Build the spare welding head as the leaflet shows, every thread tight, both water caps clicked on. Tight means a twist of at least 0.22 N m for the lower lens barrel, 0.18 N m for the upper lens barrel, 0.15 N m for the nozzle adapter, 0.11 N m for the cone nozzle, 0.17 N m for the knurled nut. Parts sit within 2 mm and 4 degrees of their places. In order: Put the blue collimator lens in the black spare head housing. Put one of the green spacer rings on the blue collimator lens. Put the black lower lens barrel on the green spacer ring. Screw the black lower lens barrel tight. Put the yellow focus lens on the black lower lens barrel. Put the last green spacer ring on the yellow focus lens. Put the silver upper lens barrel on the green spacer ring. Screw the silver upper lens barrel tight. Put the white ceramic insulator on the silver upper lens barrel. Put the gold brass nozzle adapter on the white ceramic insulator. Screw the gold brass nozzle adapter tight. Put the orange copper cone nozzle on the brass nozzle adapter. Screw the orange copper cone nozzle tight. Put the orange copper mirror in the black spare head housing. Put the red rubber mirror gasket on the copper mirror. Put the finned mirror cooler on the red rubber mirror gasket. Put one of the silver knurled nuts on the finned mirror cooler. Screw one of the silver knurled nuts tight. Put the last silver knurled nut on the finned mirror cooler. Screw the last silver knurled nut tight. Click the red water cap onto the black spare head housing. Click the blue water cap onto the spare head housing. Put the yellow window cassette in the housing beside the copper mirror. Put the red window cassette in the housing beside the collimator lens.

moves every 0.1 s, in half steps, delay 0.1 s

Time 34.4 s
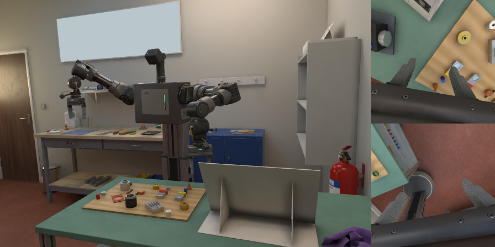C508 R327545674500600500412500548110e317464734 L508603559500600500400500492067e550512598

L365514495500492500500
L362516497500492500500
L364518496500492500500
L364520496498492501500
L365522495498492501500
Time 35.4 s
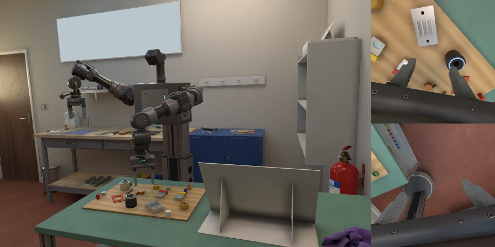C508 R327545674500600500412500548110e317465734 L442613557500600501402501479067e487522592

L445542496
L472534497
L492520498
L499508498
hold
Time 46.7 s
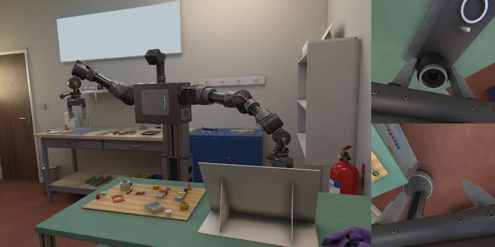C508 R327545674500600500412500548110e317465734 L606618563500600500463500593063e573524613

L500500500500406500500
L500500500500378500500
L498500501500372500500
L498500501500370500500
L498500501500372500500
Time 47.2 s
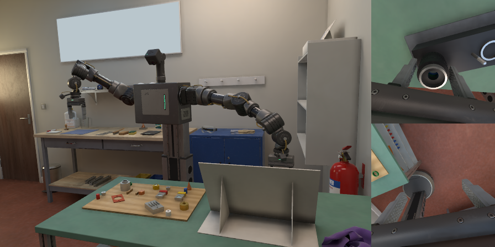C508 R327545674500600500412500548110e317464734 L606618563500600500406500534063e572527612

L500500500500370500500
L500500500500372500500
L500500500500370500500
L498500501500372500500
L498500501500370500500
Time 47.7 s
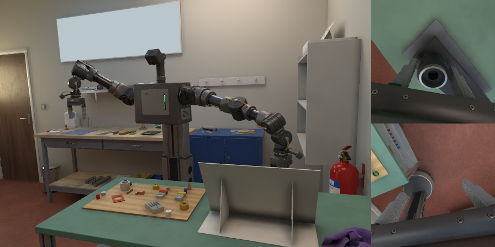C508 R327545674500600500412500548110e317465734 L606618563500600500426500432063e567533609

L500500500500370500500e496502498
L501498502500370500500e507494503
L500498500500372500500
L500500500500372500500
L499500498500370500500e501500502
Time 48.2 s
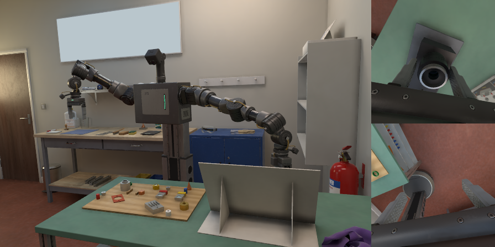C508 R327545674500600500412500548110e317464734 L606618563500600500526500404063e564534608

L500500500500370500500
L500498500500370500500
L501498502501372502500e501498502
L501500502500370500500e508494505
L499500503500370500500
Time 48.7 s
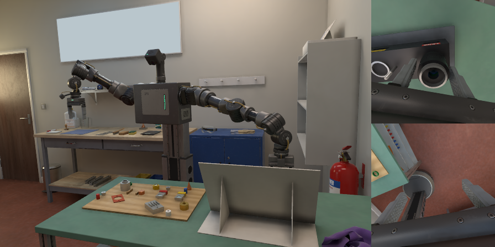C508 R327545674500600500412500548110e317465734 L606618563500600500598500479063e564535608

L498500501500370500500e500500500
L500500500500372500500e504498502
L500500500500372500500
L500500500498370501500e504498502
L499500498498376501460e505496504
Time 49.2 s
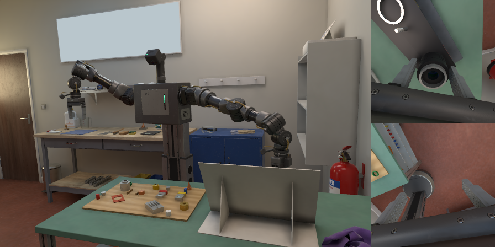C508 R327545674500600500412500548110e317465734 L606618563500600500564500577063e564534608

L503498501500408500460
L500500500500452500460
L499500498500482500460
L498500501500494500490
L498500501500500500490
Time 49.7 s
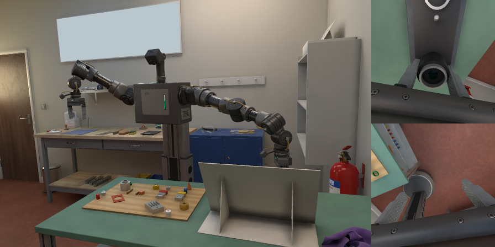C508 R327545674500600500412500548110e317464734 L606618563500600500514500599051e564534608

L500500500500500500490
hold
hold
hold
L498500501500548500500e519486511
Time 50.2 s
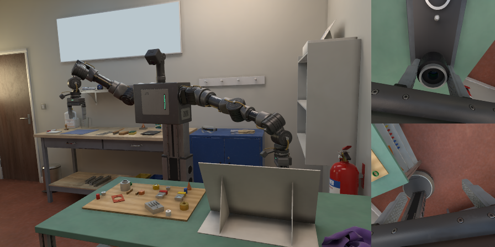C508 R327545674500600500412500548110e317464734 L606618563500600500514500599051e564534608

L498500501500596500500e526482514
L500500500500626500500
L500500500500628500500
L498500501500628500500
L498500501500628500500
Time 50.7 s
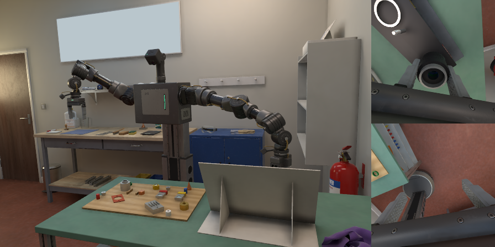C508 R327545674500600500412500548110e317464734 L606618563500600500583500556051e569531611

L498500501500626500500
L498500501500626500500
L498500501500626500500
L498500501500628500500
L498500501500628500500e502498499
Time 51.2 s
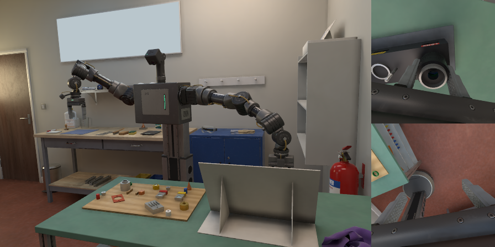C508 R327545674500600500412500548110e317464734 L606618563500600500589500455051e573526613

L500500500500626500500
L500500500500628500500e496504498
L500500500500628500500
L500500500500628500500e499500498
L500500500500628500500e499500498
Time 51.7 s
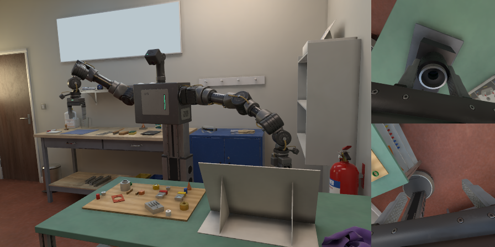C508 R327545674500600500412500548110e317465734 L606619563500600500503500400051e573526613

L500500500500628500500e497504499
L500500500500628500500e497502499
L500500500500628500500e497502499
L500500500500628500500e498500501
L500500500500628500500e500498500
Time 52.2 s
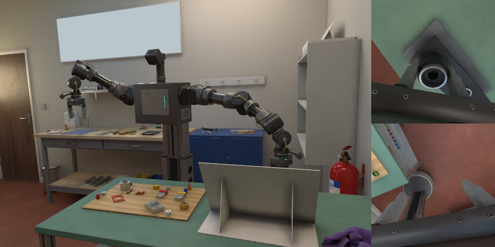C508 R327545674500600500412500548110e317464734 L606619563500600500414500450051e572526613

L500500500500628500500e499500503
L500500500500628500500e499498503
L500500500500628500500e498502501
L500500500500628500500
L500500500500620500500e501498502
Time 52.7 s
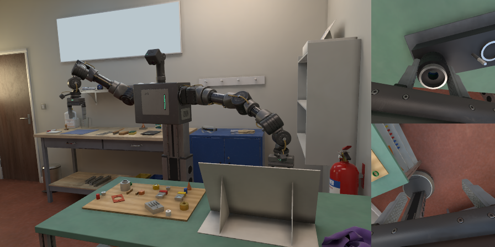C508 R327545674500600500412500548110e317464734 L606619563500600500415500552051e572526613

L500500500500586500500
L498500501500544500512
L498500501500516500500
hold
hold
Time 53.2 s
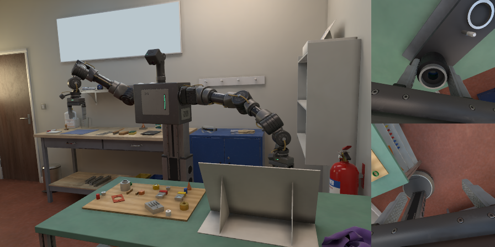C508 R327545674500600500412500548110e317465734 L606619563500600500452500588061e573525613

L500498500498492501500
L500498500498452501500
L500500500500406500500
L500500500500378500500
L500500500500372500500e482528488
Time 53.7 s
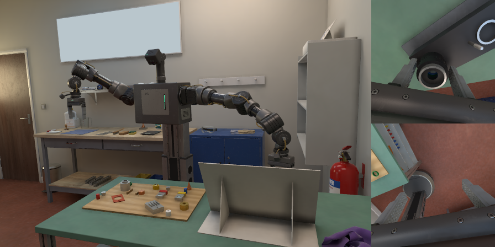C508 R327545674500600500412500548110e317464734 L606619563500600500421500562063e573526613

L500500500500370500500e479528485
L498502501501370502500
L500500500500370500500
L500500500500370500500
L501500502502370499500
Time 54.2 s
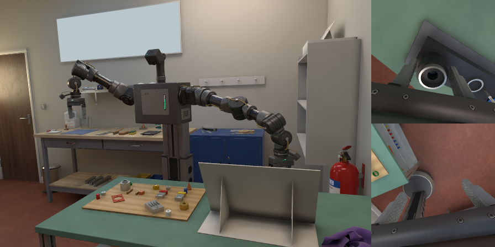C508 R327545674500600500412500548110e317464734 L606619563500600499409500458063e567532610

L500500500500372500500e488508493
L500498500500372500500
L501498502500370500500e500500500
L500500500500372500500e503498501
L500500500500370500500
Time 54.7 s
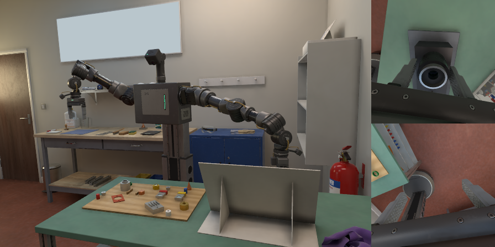C508 R327545674500600500412500548110e317465734 L606619563500600500496500400063e564535608

L500500500500370500500e499500498
L500500500500370500500e501498502
L500500500500372500500
L499500503500370500500e500500500
L498500501500370500500
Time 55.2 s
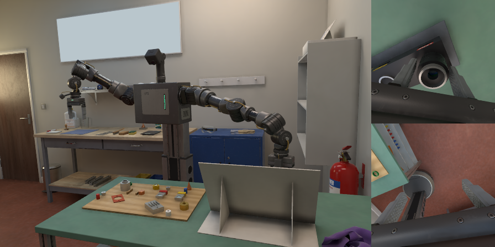C508 R327545674500600500412500548110e317464734 L606619563500600500587500450063e564534608

L500498500500370500500e505496504
L500498500500370500500
L500498500498370501500e504498502
L498500501498372501500
L500500500500372500500
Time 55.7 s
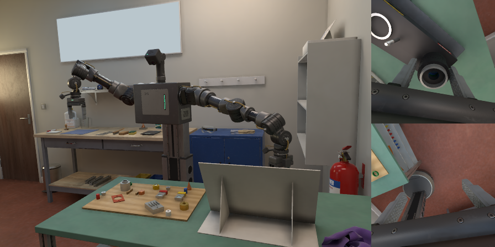C508 R327545674500600500412500548110e317465734 L606619563500600500584500555063e564535608

L500500500500372500500e505496504
L500500500500378500460
L501500502498408501460e506498506
L500500500500448500460
L500498500500480500500
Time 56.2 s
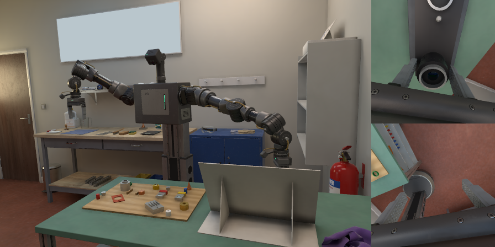C508 R327545674500600500412500548110e317464734 L606619563500600500506500600056e564535608

L500498500500496500460
L500498500500500500490
L500498500500500500490
L500498500500500500490
hold
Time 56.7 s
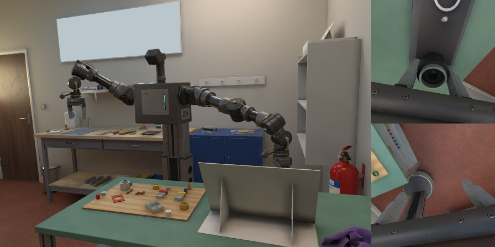C508 R327545674500600500412500548110e317464734 L606619563500600500502500600051e564534608

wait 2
L500498500500550500500
L500498500500598500500
L500498500500628500500
L500498500500630500500
L500498500500632500500
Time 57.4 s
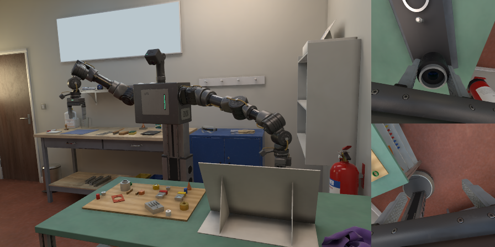C508 R327545674500600500412500548110e317464734 L606619563500600500551500586051e569531610

L500498500500628500500
L500498500500628500500
L500500500500630500500
L500500500500630500500
L500498500500630500500e503494501
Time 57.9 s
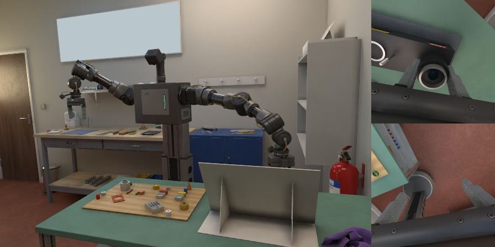C508 R327545674500600500412500548110e317464734 L606619563500600500600500494051e572527613

L499498498500632500500
L499500498500630500500e497502499
L497500499500630500500e497502499
L498500501500630500500
L498500501500630500500e500500500
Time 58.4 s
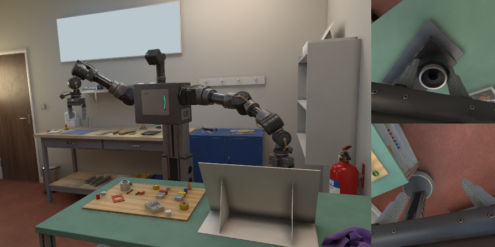C508 R327545674500600500412500548110e317465734 L606619563500600500540500408051e573526613

L498500501500628500500
L498500501500630500500e499504498
L498500501500632500500e500502500
L498500501500630500500e500502500
L498500501500630500500
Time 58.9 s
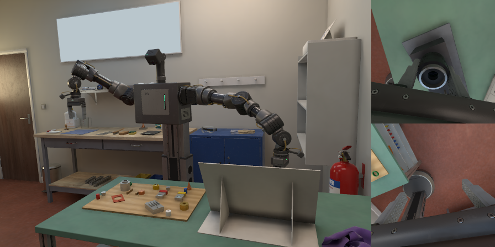C508 R327545674500600500412500548110e317465734 L606619563500600500437500422051e572526613

L498500501500630500500e501500502
L498500501500630500500
L498500501500630500500e500504500
L498498501500630500500
L498500501500628500500e500502500
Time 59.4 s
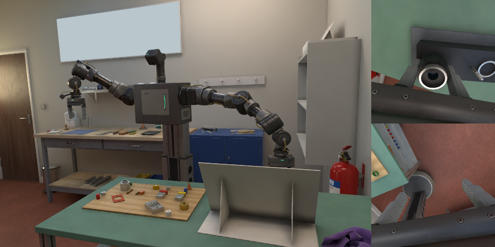C508 R327545674500600500412500548110e317465734 L606619563500600500402500521051e573526613

L498500501500622500500
L500498500500586500500
L500498500500546500512
L500498500500516500500
hold
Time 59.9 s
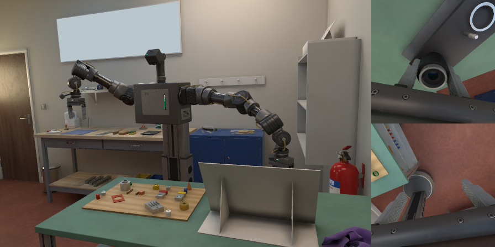C508 R327545674500600500412500548110e317465734 L606619563500600500449500586053e573525613

hold
L501500502500492500500
L501500502500456500500
L501500502500414500500
L500500500500388500500
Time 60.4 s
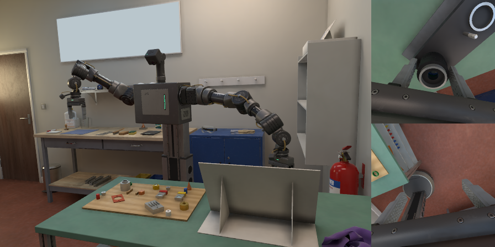C508 R327545674500600500412500548110e317465734 L606619563500600500443500582063e573525613

L500500500500382500500e485524491
L499500498500382500500
L498500501500382500500
L498500501500384500500
L498500501500382500500
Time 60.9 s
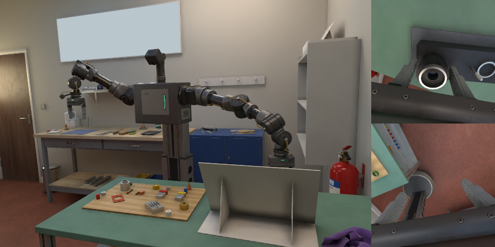C508 R327545674500600500412500548110e317464734 L606619563500600500400500499063e569530611

L500500500500382500500
L500500500500382500500
L500500500500382500500e491506494
L498500501500382500500
L501498502500382500500e503498501
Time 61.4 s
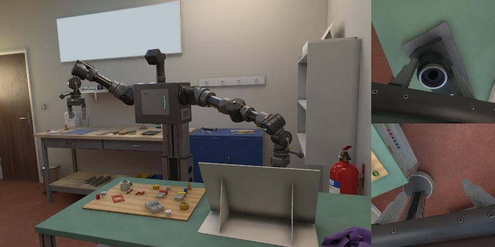C508 R327545674500600500412500548110e317464734 L605619563500600500446500416063e564535608

L500500500500382500500
L500498500500382500500e502498499
L500498500500382500500
L500500500500382500500
L500500500500388500460e505496504
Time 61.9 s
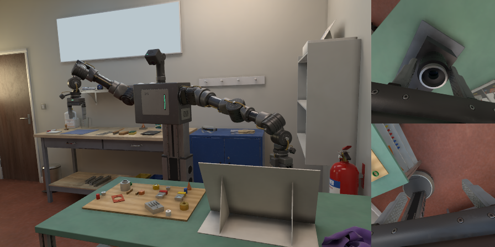C508 R327545674500600500412500548110e317465734 L606619563500600500542500409063e564535608

L500500500500420500460
L500498500500454500460
L501500502500482500460
L498500501500494500490
L498500501500498500490
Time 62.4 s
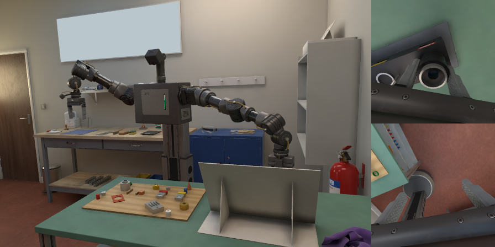C508 R327545674500600500412500548110e317464734 L606619563500600500586500448052e564535608

L498500501500500500490
hold
hold
hold
L500500500500542500500e523484514
L500500500500584500500
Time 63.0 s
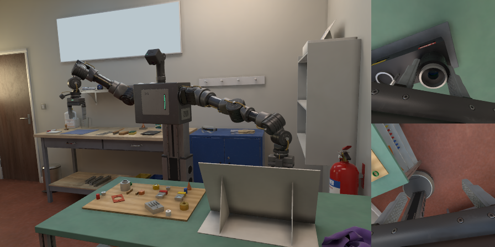C508 R327545674500600500412500548110e317464734 L606619563500600500586500449052e564535608

L500500500500610500500
L500500500500612500500
L500500500500612500500
L500500500500612500500
L500500500500612500500
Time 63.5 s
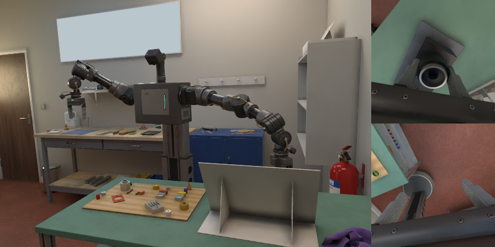C508 R327545674500600500412500548110e317464734 L606619563500600500522500402052e571529612

L500500500500610500500
L500500500500610500500
L500500500500610500500
L500500500500610500500e500498500
L500500500500608500500
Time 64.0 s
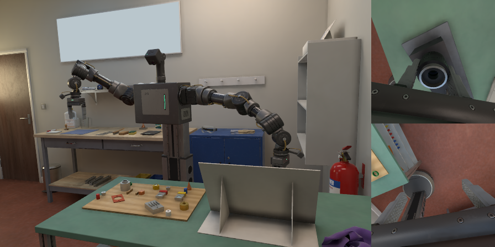C508 R327545674500600500412500548110e317464734 L606619563500600500434500425052e573526613

L500500500500592500500e497504499
L500500500500572500500
L500500500500560500500
L500500500500554500500
L500500500500536500500e497504499
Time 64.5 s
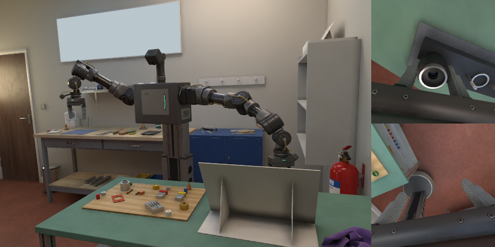C508 R327545674500600500412500548110e317464734 L606619563500600500401500487052e573526613

hold
hold
hold
L499500498500504500511
hold
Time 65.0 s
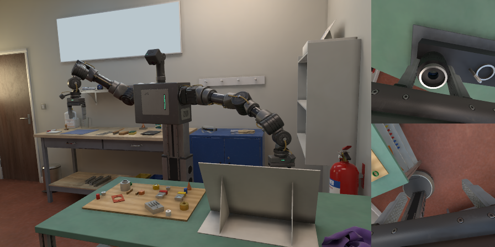C508 R327545674500600500412500548110e317464734 L606619563500600500400500502052e573526613

hold
hold
L500496500
L501482502
L499462503
L495436503
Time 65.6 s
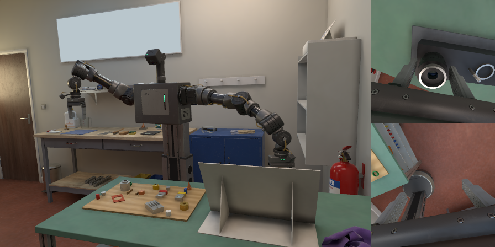C508 R327545674500600500412500548110e317465734 L606618563500600500400500504063e573526613

L486418504500498500500
L454418513
L423430524
L395452533
L380470535502502499497
